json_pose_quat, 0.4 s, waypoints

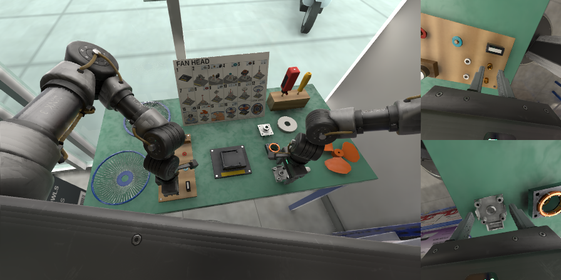R 415 -260 27, 0 0 -100, 97 26 0, 78. L 300 161 52, 0 0 -100, -96 -26 0, 28. Camera 119 8 696, 53 6 -85, 11 -99 0
{"right": {"position": [0.415, -0.260, 0.027], "rotation": [0.001, -0.608, -0.794, 0.001], "gripper": 0.078}, "left": {"position": [0.300, 0.161, 0.052], "rotation": [0.002, 0.795, -0.607, 0.000], "gripper": 0.028}}

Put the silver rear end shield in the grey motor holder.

{"right": {"position": [0.415, -0.260, 0.023], "rotation": [0.000, -0.608, -0.794, 0.000]}, "left": {"position": [0.300, 0.161, 0.053]}}
